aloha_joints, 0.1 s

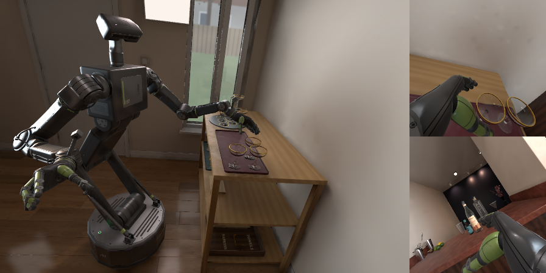R joints -41 25 38 129 131 41 -29, 315 -574 1031, 95 -30 -12, -23 -89 40, 96, tips 15 -12 123, 21 106 124, 4 106 125, -13 107 122, -28 104 102. L joints 41 22 -15 77 29 -53 65, 705 233 966, 48 -63 -62, -80 -60 0, 96, tips 15 12 123, 21 -105 124, 4 -107 125, -12 -107 122, -28 -105 102. Torso joints 427. Base. Camera 729 -840 1386, -24 88 -42, 95 30 9
[0.719, 0.385, -0.256, 1.345, 0.499, -0.921, 1.128, 1.00, 0.015, 0.012, 0.123, 0.021, -0.105, 0.124, 0.004, -0.107, 0.125, -0.012, -0.107, 0.122, -0.028, -0.105, 0.102, -0.721, 0.439, 0.664, 2.249, 2.288, 0.715, -0.509, 1.00, 0.015, -0.012, 0.123, 0.021, 0.106, 0.124, 0.004, 0.106, 0.125, -0.013, 0.107, 0.122, -0.028, 0.104, 0.102, 0.427, 0.000, 0.000, 0.000]

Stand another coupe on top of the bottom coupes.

[0.742, 0.324, -0.280, 1.248, 0.453, -0.851, 1.127, 1.00, 0.015, 0.012, 0.123, 0.021, -0.106, 0.124, 0.004, -0.107, 0.125, -0.012, -0.106, 0.122, -0.028, -0.105, 0.102, -0.721, 0.439, 0.664, 2.249, 2.288, 0.715, -0.509, 1.00, 0.015, -0.012, 0.123, 0.021, 0.106, 0.124, 0.004, 0.106, 0.125, -0.013, 0.107, 0.122, -0.028, 0.104, 0.102, 0.427, 0.000, 0.000, 0.000]
